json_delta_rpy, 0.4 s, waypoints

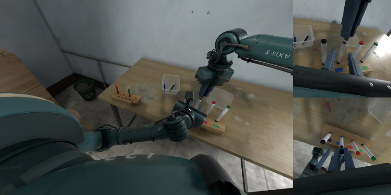R 512 -31 175, 0 0 -100, 56 -83 0, 12. L 472 -18 129, 91 -23 -34, -25 -97 -1, 32. Base. Camera 101 36 496, 62 31 -72, 45 -89 0

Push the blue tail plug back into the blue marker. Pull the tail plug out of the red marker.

{"right": {"position": {"x": 0.9, "y": 2.7, "z": -6.0}, "rotation": {"roll": 0.1, "pitch": -0.2, "yaw": -0.2}, "grip": 0.00}, "left": {"position": {"x": -0.3, "y": -0.7, "z": 0.5}, "rotation": {"roll": 0.0, "pitch": 0.4, "yaw": -0.3}}, "base": {"forward": 0.0, "left": -0.1, "turn_left": 0.0}}
